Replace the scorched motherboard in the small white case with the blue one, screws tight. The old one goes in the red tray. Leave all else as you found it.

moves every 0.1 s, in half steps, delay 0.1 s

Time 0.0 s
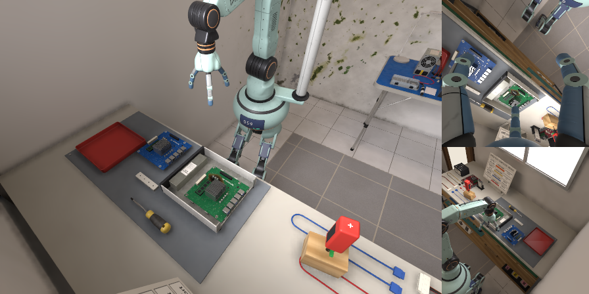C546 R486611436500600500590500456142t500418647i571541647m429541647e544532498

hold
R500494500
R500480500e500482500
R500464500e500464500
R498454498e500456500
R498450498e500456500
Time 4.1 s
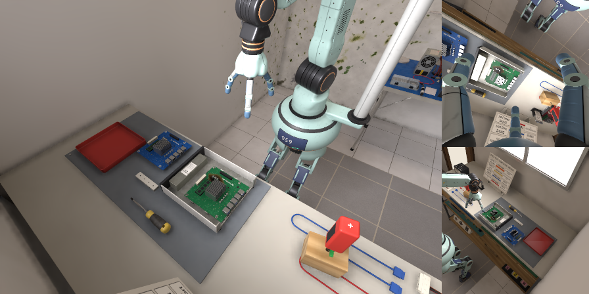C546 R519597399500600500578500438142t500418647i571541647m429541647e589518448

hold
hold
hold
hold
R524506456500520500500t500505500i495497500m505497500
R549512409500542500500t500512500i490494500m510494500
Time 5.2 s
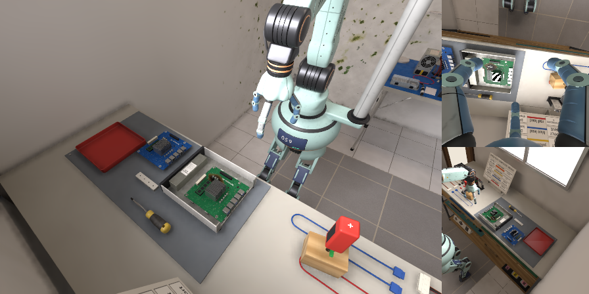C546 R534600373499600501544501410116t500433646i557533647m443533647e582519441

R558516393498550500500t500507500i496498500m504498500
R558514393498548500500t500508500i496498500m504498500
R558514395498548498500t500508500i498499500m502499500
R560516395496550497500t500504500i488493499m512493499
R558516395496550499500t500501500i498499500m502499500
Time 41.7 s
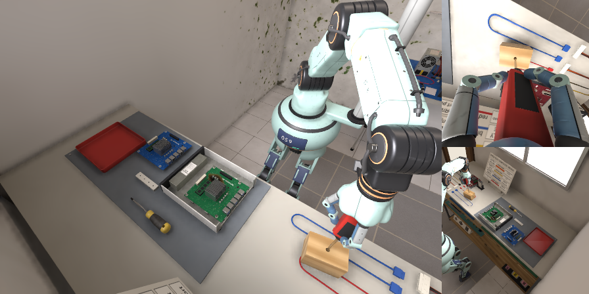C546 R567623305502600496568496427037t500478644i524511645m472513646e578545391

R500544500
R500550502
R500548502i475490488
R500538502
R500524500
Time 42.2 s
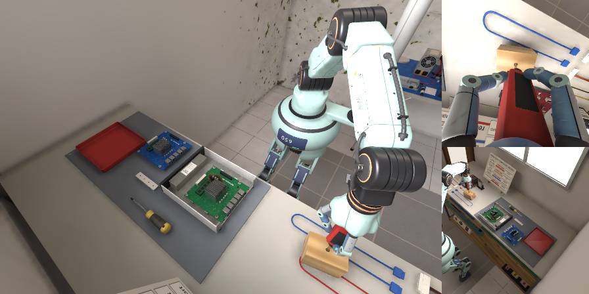C546 R567636305502600497568496427037t500478644i524511645m472513646e578547389

R500512500
R500506500
R500502502
hold
hold
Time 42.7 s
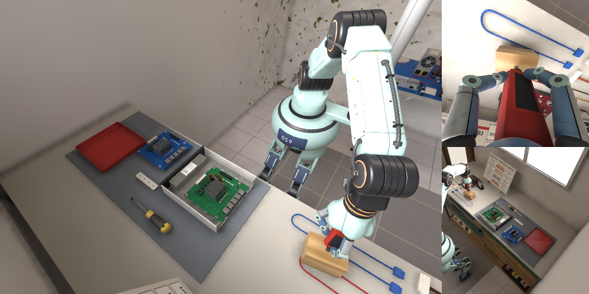C546 R567639305502600496568496427037t500478644i524511645m472513646e577549388

R500500500t500512495i480492492m523489491
Rt500504499i493497498m508496498
R500498500t500499500i501500500m499500500
Rt500497500i502501500m498501500
Rt500495500i504502500m496502500
Rt500479501i515510500m486510500
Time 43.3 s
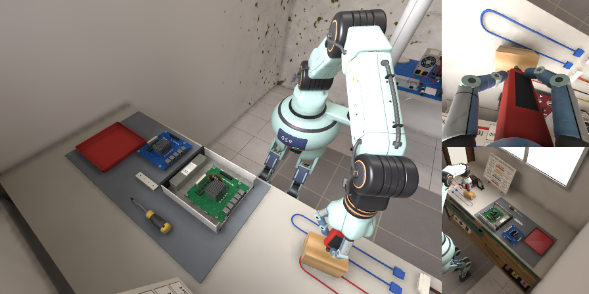C546 R567639305502600496568496427041t500476645i526512646m470514647e577549388

Rt500475502i519514501m482513500
Ri515511501m489509500
Ri507506500
hold
Rt500498500
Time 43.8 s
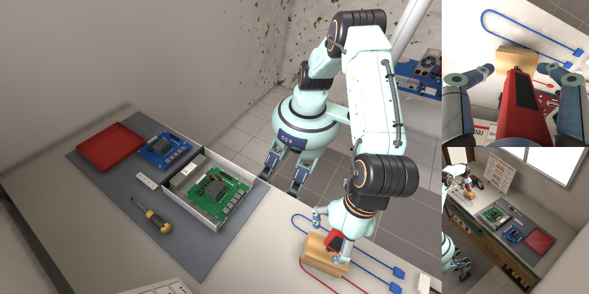C546 R567639305502600496568496427084t500451647i544525647m455525647e577549388

Rt500499500
hold
R500496500
R500492500
hold
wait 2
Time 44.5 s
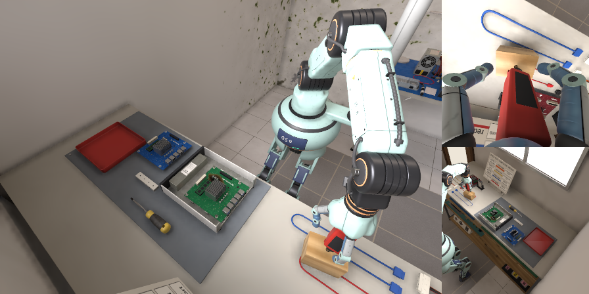C546 R567638305502600496568496427085t500449647i544525646m455525647e577548388

R500466500
R500428500
R500402500
R506392503
R533408518502506500500
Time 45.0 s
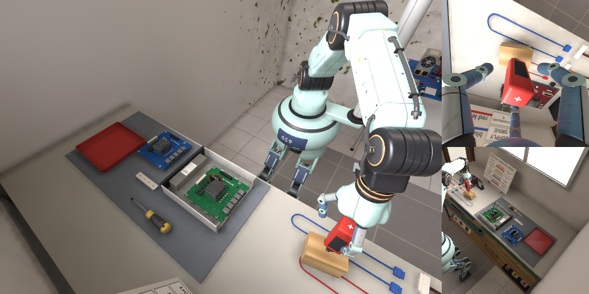C546 R567621305501600496568496427085t500449647i544525646m455525647e578545391

R564432538504514501500
R591456557506528501500
R596476562506538501500
R560488539504526501500
R520496512
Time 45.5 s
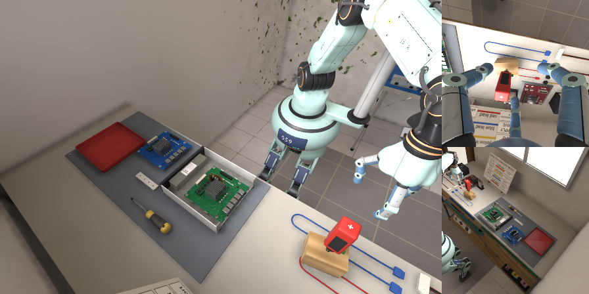C546 R586607317500600499551499414085t500449647i544525646m455525647e585535403

hold
R498502498502500498500
hold
hold
Rm500501500
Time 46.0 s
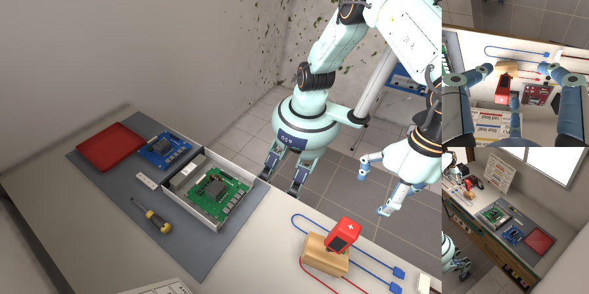C546 R587606318500600500549500413085t500449647i544525646m455525647e586534403

R500502500t500495501i504503501m497503501
Rt500485502i513508502m488508502
Rt500475501i522512501m479512501
Rt500477500i523513499m477513499
Rt500483498
Rt500491498
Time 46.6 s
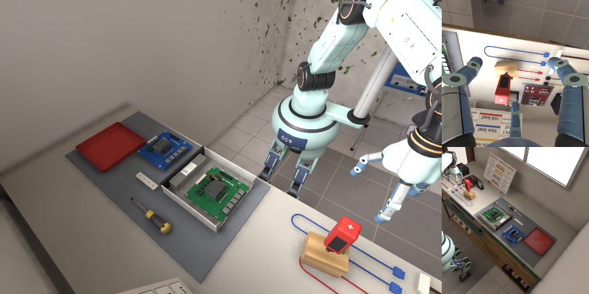C546 R587607318500600500549500413130t500426648i563536648m437537649e586534403

Rt500496499
hold
hold
B500498500
B500495500
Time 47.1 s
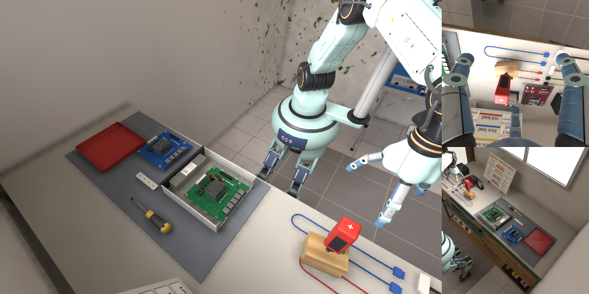C546 R587607318500600500549500413142t500418647i571541647m429541647e586534403

B501491500
B501487500
B501484500
B501481500
B502478500
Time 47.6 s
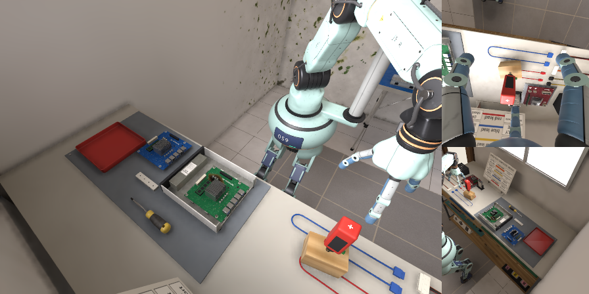C546 R583607321500600500549500413142t500418647i571541647m429541647e582534406

B502475500
B502473500
B502470500
B502468500
R498498502 B502466500
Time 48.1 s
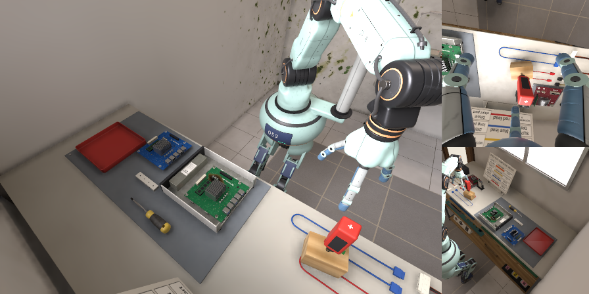C546 R571607328500600500549500413142t500418647i571541647m429541647e570534414

B503464500
B503464500
B503463499
B503462499
B503462500
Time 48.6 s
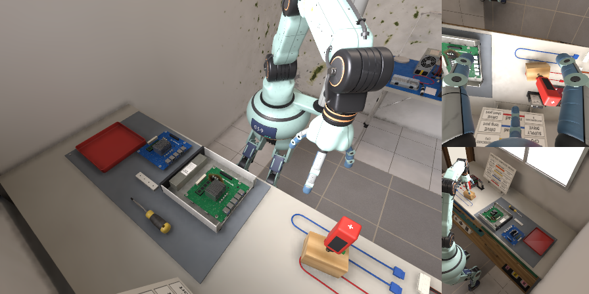C546 R554607340500600500549500413142t500418647i571541647m429541647e553534425

B502463500
B502463500
B503463500
B503464500
B503466500
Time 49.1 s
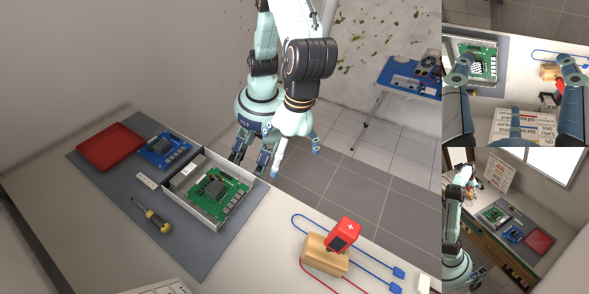C546 R537607352500600500549500413142t500418647i571541647m429541647e536534437

B502467500
B502470500
B502473500
B502475500
B501478500
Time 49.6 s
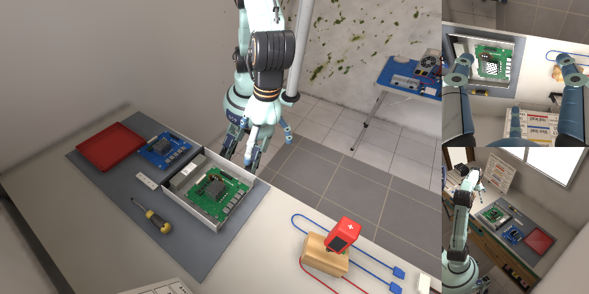C546 R522606362500600500549500413142t500418647i571541647m429541647e521534447

B501481500
B501484500
B501487500
B501491500
B501495500
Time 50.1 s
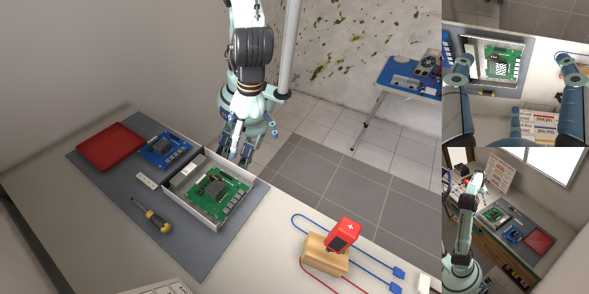C546 R514607367500600500549500413142t500418647i571541647m429541647e513534453

hold
hold
hold
hold
R500508500t500501500i499500500m501499500
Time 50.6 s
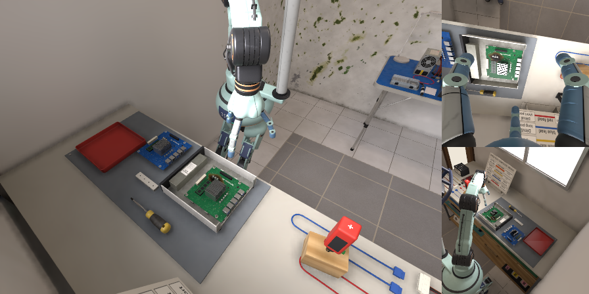C546 R513607368500600500549500413142t500418647i571541647m429541647e512534453

R498548502501500496500t500512500i490494500m510494500
R498588502501500494500t500512500
R496606501501500494500t500511499i491494499m509495499
R498610502501500494500t500507499i491495499m508495499
R497608504499500494500t500506500i490495500m509495500
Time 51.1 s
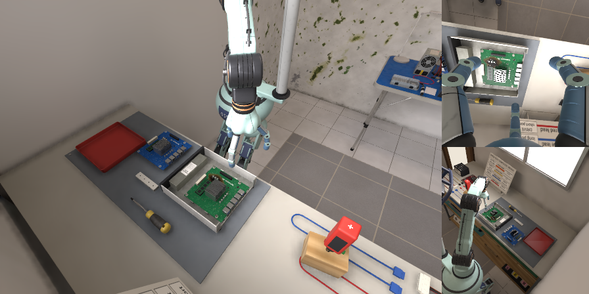C546 R513623368504600501549499413124t500430647i560535647m439535647e511536450

R497608504499500492500t500505500i489494500m510494500
R498604502499500492500t500506500i489494500m510494500
R498600502t500507500i490494500m510494500
R500580502500500498500t500508500i490494500m510494500
R500560502t500508500i490494496m510494498
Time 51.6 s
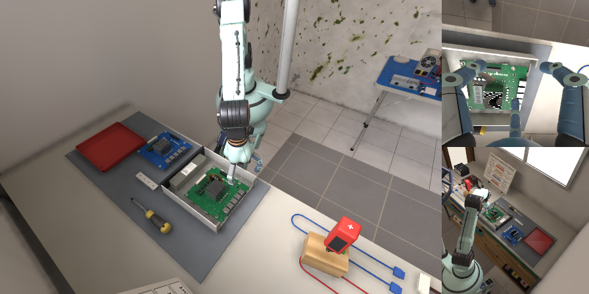C546 R512653368510600501549496413096t500439646i546527646m453527647e508545441

R500542500t500509500i490494493m510494494
R500538502t500509500i486493488m511494490
R498532502t500509500i482490491m511494488
Rt500512494i479489495m510495491
R498512500t500512490i484491497m509495495
